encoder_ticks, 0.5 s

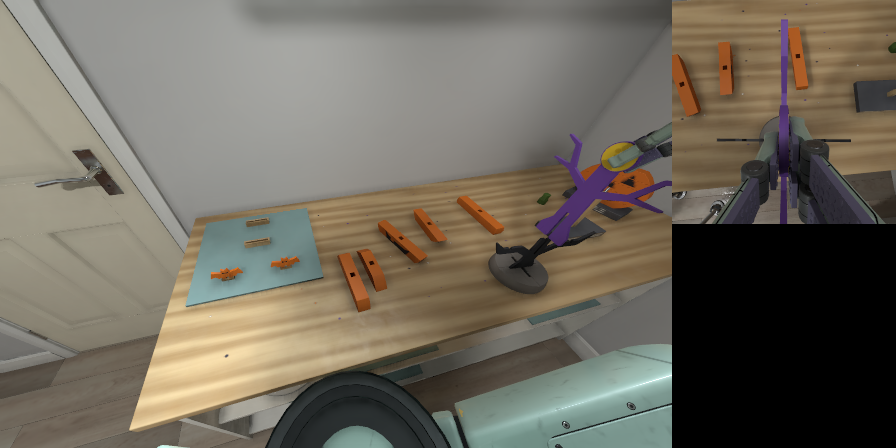R joints 74 113 -66 47 -71 103 -35, 712 -411 363, 40 14 -91, 35 -94 1, 5. Torso joints 615. Base. Head 12 43. Camera 237 18 550, 71 16 -68, 21 -98 0
2888,3335,1301,2581,1235,3222,1645,5,615,0,0,2048,2188,2538

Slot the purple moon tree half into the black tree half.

2932,3287,1300,2679,1232,3180,1677,0,615,0,0,2048,2189,2538
